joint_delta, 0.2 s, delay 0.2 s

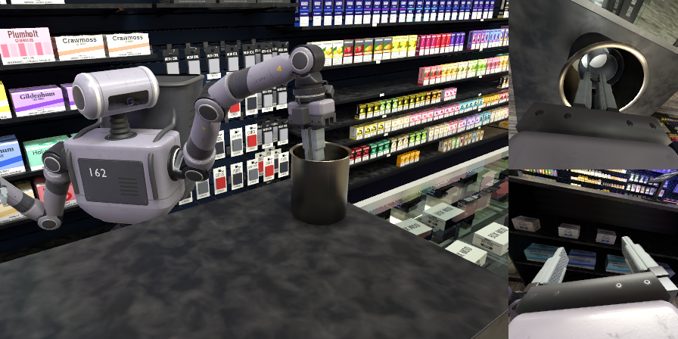R joints -10 24 63 134 -64 88 -53, 294 -341 1149, 67 74 -7, 71 -62 33, 94. L joints 148 19 99 43 32 102 76, 317 635 1338, 8 11 -99, 57 81 14, 13. Torso joints 419. Camera 1142 677 1626, -91 -20 -36, -20 98 -3

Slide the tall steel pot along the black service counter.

R500500499501499500500500 L549405486583494404415527
